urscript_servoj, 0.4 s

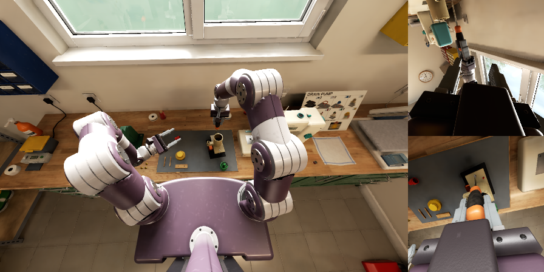R joints -13 27 26 84 0 41 16, 483 -91 259, 2 1 -100, -5 -100 -1, 30. L joints 34 23 72 88 -87 -86 157, 394 145 263, 60 -80 -7, 76 54 35, 54. Torso joints 888. Base. Camera 11 0 889, 52 -1 -86, -2 -100 0
servoj([-0.2259, 0.4724, 0.4615, 1.4685, 0.0034, 0.7209, 0.2711]) # right
rq_move(174) # right
servoj([0.5929, 0.3958, 1.2489, 1.5423, -1.5164, -1.5039, 2.7367]) # left
rq_move(108) # left
set_torso([0.888])
set_base([0.000, 0.000, 0.0000])

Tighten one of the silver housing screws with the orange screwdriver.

servoj([-0.2172, 0.4778, 0.4597, 1.4600, 0.0031, 0.7239, -0.7198]) # right
rq_move(254) # right
set_base([0.000, 0.000, 0.0002])
